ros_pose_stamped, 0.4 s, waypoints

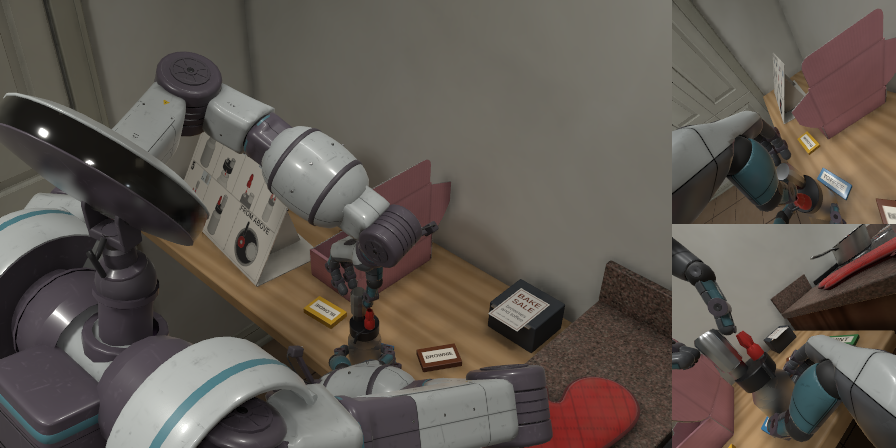R 584 105 68, 73 56 -38, 61 -79 0, 59, tips 22 16 153, 30 96 155, 6 96 155. L 591 129 217, 1 1 -100, -11 -99 -1, 37, tips 22 -29 153, 34 -87 155, 9 -87 155. Base. Camera -280 -701 1299, 56 57 -60, 69 -72 -3
right_pose: {position: {x: 0.5843, y: 0.1049, z: 0.0684}, orientation: {x: -0.787, y: -0.267, z: -0.526, w: 0.180}}
right_gripper: {position: 0.0594}
right_thumb: {thumb_x: 0.0221, thumb_y: 0.0162, thumb_z: 0.1534}
right_index: {index_x: 0.0296, index_y: 0.0962, index_z: 0.1545}
right_middle: {middle_x: 0.0061, middle_y: 0.0957, middle_z: 0.1546}
left_pose: {position: {x: 0.5911, y: 0.1293, z: 0.2172}, orientation: {x: -0.999, y: 0.053, z: -0.007, w: 0.006}}
left_gripper: {position: 0.0373}
left_thumb: {thumb_x: 0.0216, thumb_y: -0.0292, thumb_z: 0.1530}
left_index: {index_x: 0.0339, index_y: -0.0870, index_z: 0.1548}
left_middle: {middle_x: 0.0093, middle_y: -0.0869, middle_z: 0.1546}
base: {forward: 0.0000, left: 0.0000, turn_left: 0.000}

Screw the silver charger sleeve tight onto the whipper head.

right_pose: {position: {x: 0.5843, y: 0.1048, z: 0.0688}, orientation: {x: -0.787, y: -0.266, z: -0.527, w: 0.181}}
right_gripper: {position: 0.0447}
right_thumb: {thumb_x: 0.0262, thumb_y: 0.0513, thumb_z: 0.1463}
right_index: {index_x: 0.0289, index_y: 0.0738, index_z: 0.1505}
right_middle: {middle_x: 0.0066, middle_y: 0.0856, middle_z: 0.1527}
left_pose: {position: {x: 0.5914, y: 0.1269, z: 0.2171}, orientation: {x: -0.998, y: 0.058, z: -0.005, w: 0.006}}
left_gripper: {position: 0.0226}
left_thumb: {thumb_x: 0.0216, thumb_y: -0.0374, thumb_z: 0.1530}
left_index: {index_x: 0.0338, index_y: -0.0776, index_z: 0.1548}
left_middle: {middle_x: 0.0093, middle_y: -0.0784, middle_z: 0.1546}
base: {forward: 0.0001, left: 0.0000, turn_left: 0.000}
